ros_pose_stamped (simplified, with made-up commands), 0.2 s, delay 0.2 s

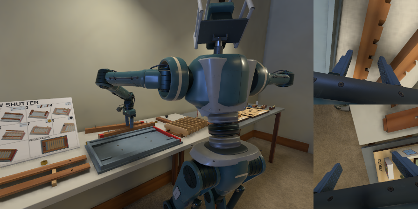R 329 -373 158, -1 1 -100, 95 32 -1, 110. L 483 336 46, 0 0 -100, 94 35 0, 56. Base. Camera -520 465 388, 93 -31 -19, -32 -95 0
right_pose: {position: {x: 0.3291, y: -0.3726, z: 0.1580}, orientation: {x: -0.585, y: -0.811, z: 0.001, w: 0.005}}
right_gripper: {position: 0.1100}
left_pose: {position: {x: 0.4827, y: 0.3364, z: 0.0459}, orientation: {x: 0.572, y: 0.820, z: 0.000, w: 0.002}}
left_gripper: {position: 0.0560}
base: {forward: 0.0000, left: 0.0000, turn_left: 0.000}

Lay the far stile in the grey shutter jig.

right_pose: {position: {x: 0.3290, y: -0.3727, z: 0.1580}, orientation: {x: -0.585, y: -0.811, z: 0.001, w: 0.005}}
left_pose: {position: {x: 0.4830, y: 0.3357, z: 0.0257}, orientation: {x: 0.572, y: 0.820, z: 0.000, w: 0.002}}
base: {forward: -0.0002, left: 0.0001, turn_left: 0.000}
